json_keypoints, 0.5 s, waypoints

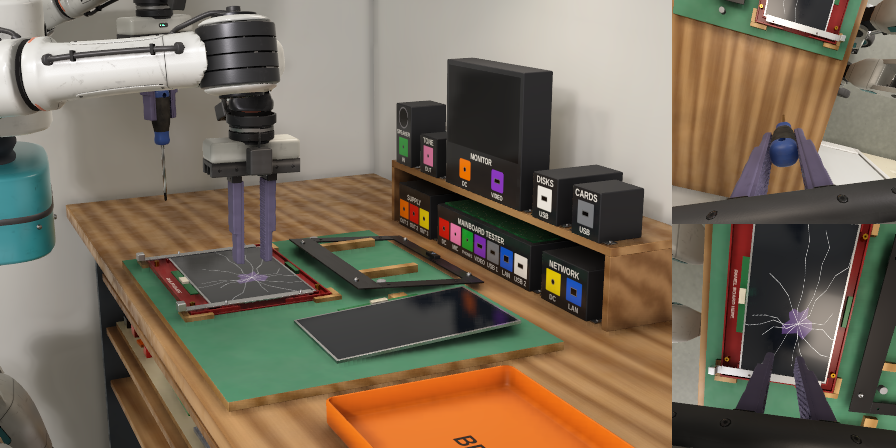R 406 -69 76, -3 0 -100, 99 10 -3, 30. L 340 357 224, 0 0 -100, -88 -47 0, 31. Base. Camera 112 -1463 489, 28 93 -25, 96 -29 -2
{"right": {"points": [409.3, -69.0, 195.7, 381.1, -70.9, 76.4, 430.6, -66.1, 75.0]}, "left": {"points": [340.1, 356.8, 343.7, 317.2, 344.4, 223.8, 362.1, 368.6, 223.6]}, "base": [0.0, 0.0, 0.000]}

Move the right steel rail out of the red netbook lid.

{"right": {"points": [292.2, -126.2, 204.1, 267.1, -128.9, 84.1, 316.6, -124.1, 84.0]}, "left": {"points": [339.9, 356.7, 344.0, 330.6, 351.7, 224.0, 348.5, 361.4, 224.0]}}
